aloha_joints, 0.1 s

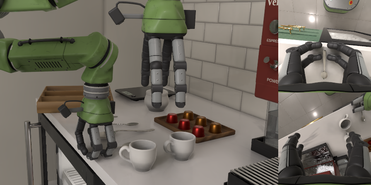R joints 24 13 90 12 116 153 25, 525 -399 212, 0 0 -100, 39 92 0, 126, tips 18 -74 147, 18 74 147, -18 74 147, -18 -74 147. L joints -41 32 25 39 43 -120 -3, 488 -172 -2, -5 -1 -100, -8 100 0, 11, tips 18 13 131, 18 -14 131, -18 -14 130, -18 14 130. Torso joints 786. Camera 219 -867 340, 48 85 -24, 87 -48 2
[-0.721, 0.554, 0.437, 0.673, 0.746, -2.090, -0.060, 0.09, 0.018, 0.013, 0.131, 0.018, -0.014, 0.131, -0.018, -0.014, 0.130, -0.018, 0.014, 0.130, 0.425, 0.220, 1.569, 0.215, 2.025, 2.663, 0.432, 1.00, 0.018, -0.074, 0.147, 0.018, 0.074, 0.147, -0.018, 0.074, 0.147, -0.018, -0.074, 0.147, 0.786]

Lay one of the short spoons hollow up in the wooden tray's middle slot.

[-0.719, 0.559, 0.429, 0.666, 0.746, -2.086, -0.064, 0.02, 0.018, 0.009, 0.131, 0.018, -0.009, 0.131, -0.018, -0.010, 0.131, -0.018, 0.010, 0.131, 0.425, 0.222, 1.567, 0.215, 2.025, 2.663, 0.432, 1.00, 0.018, -0.074, 0.147, 0.018, 0.074, 0.147, -0.018, 0.074, 0.147, -0.018, -0.074, 0.147, 0.786]
